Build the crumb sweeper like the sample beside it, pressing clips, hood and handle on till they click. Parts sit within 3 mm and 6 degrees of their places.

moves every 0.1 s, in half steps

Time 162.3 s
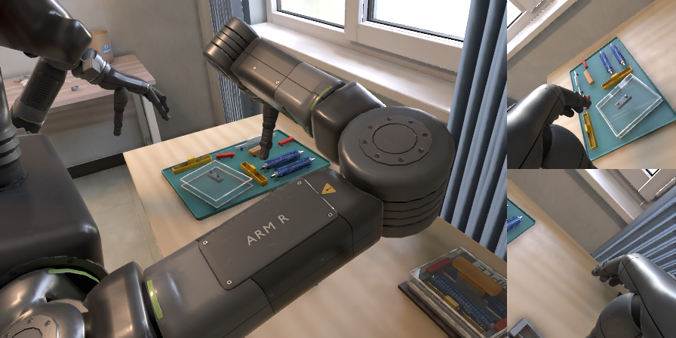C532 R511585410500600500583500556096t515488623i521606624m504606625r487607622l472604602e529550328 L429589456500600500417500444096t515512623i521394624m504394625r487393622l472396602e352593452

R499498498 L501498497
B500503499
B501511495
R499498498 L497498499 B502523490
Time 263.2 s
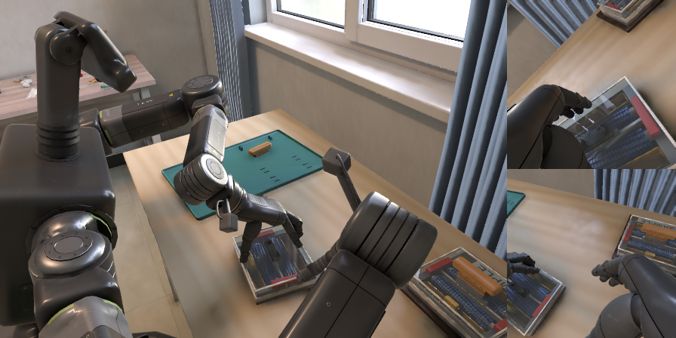C532 R522608355449578536581528552096t515488623i521606624m504606625r487607622l472604602e475592274 L498636395503600501405503469096t514511623i521397625m504396624r487395621l472397603e466582466

L497482502m502496503e497486507
L499478503e496486505
L498482501t500500501m500499501
L494490501t498502500m498502499
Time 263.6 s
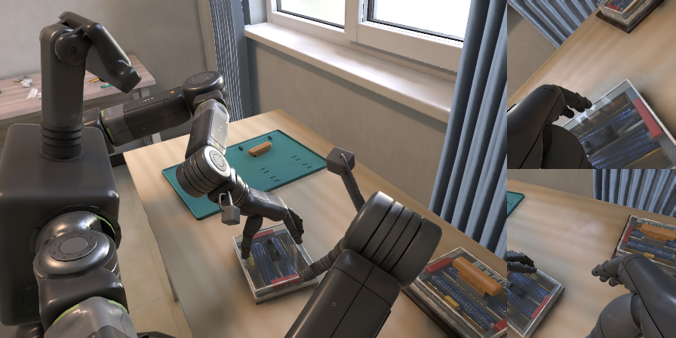C532 R523608355449578536581528552096t515488623i521606624m504606625r487607622l472604602e475592274 L498634396500600501405500470096t517508624i521397625m506393627r487395621l472397603e466580467

hold
hold
L498474513500504500500t499491501i500505500m500504499r500506500l501504502
L499448529500510500500i500510500m500510499r500512500l501508504e484466535
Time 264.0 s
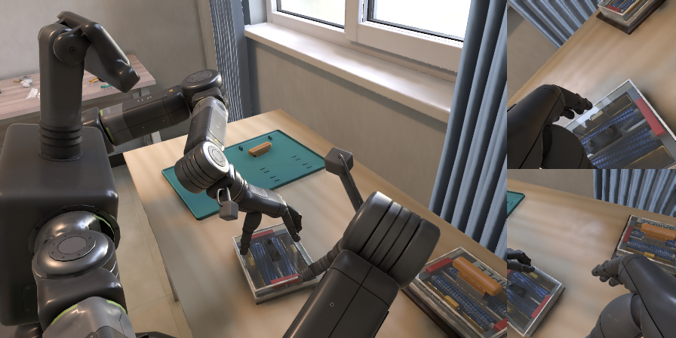C532 R522608355449578536581528552096t515488623i521606624m504606625r487607622l472604602e474591274 L497630397500600501404500471091t515505625i521401626m504398625r487399621l472399604e465579468

L497440560500518500500t500489500i500509499m500511499r500512500l500508504e467458573
L495454589500524500500t500490500i500506499m500512500r500512500l500508503e453476605
L494472611500528500500t500490499i500507499m500513500r500513500l500510503e440498625
L496488617498530501500t500488500i500512500m500512500r500512500l500510502e428514625
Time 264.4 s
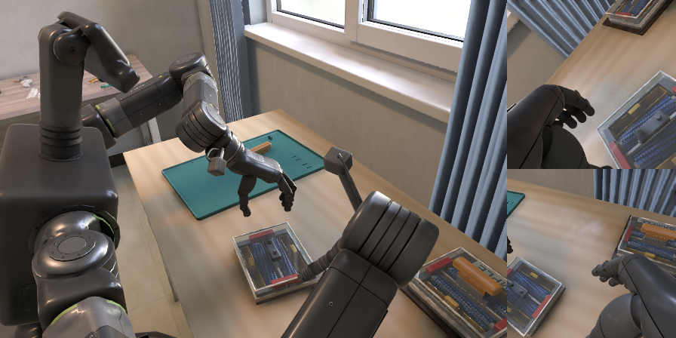C532 R522608355449578536581528552096t515488623i521606624m504606625r487607622l472604602e474592274 L497622415500600501401500488064t515492624i521413625m504415625r488416621l472412609e456574486

L495494620500532500500t500488500i500511500m500512500r500510500l500512501
L494496618500534500500t500498500i500501500m500500501r500503500l500505500
L494500618500536500500t500495500i500502500m500501500r500502500l500504499
L497500619500538500500t500498500i500505500m500504500r500502500
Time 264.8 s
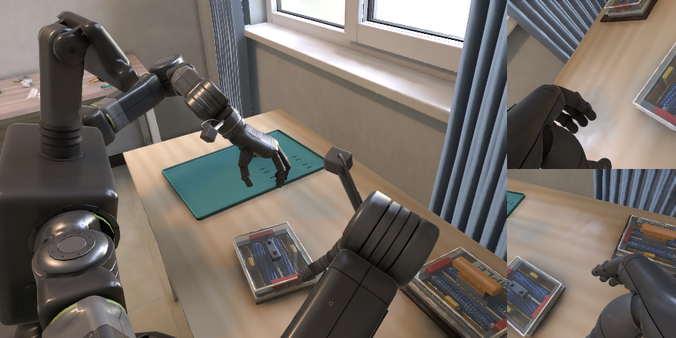C532 R522607355449578536581528552096t515488623i521606624m504606625r487607622l472604602e474591274 L496622438500600500401500512050t515484624i521420625m504420625r488422621l472421609e438580510

L497500619500538500500t500496500i500505500l500502500
L495498620500538500500t500499500i500501500m500501500e398524559
L495500620500538500500t500493499i500503499m500501499
L497498619502538499500t500499500i500502500m500501500
